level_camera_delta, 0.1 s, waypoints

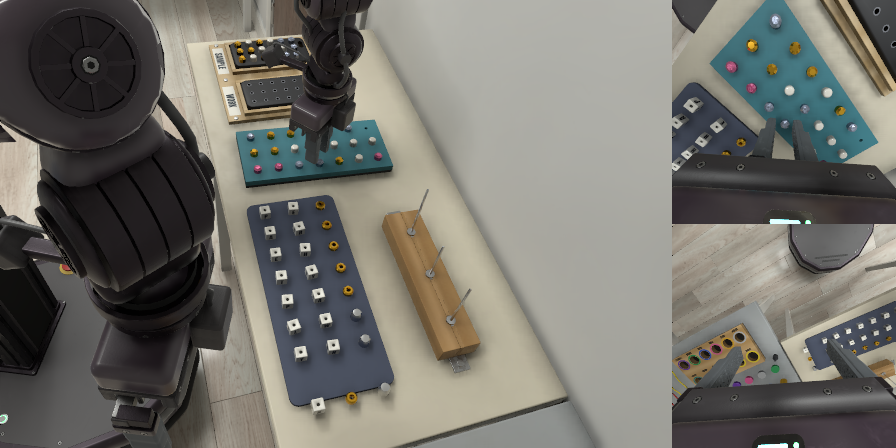R -76 435 171, 0 100 0, 9 0 100, 110. L 49 644 623, 0 100 0, 51 0 86, 21. Base. Camera 693, 10 80 59, 99 -12 0

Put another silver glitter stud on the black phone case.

R500500500500500500500 L500504500500499500500 B500500500
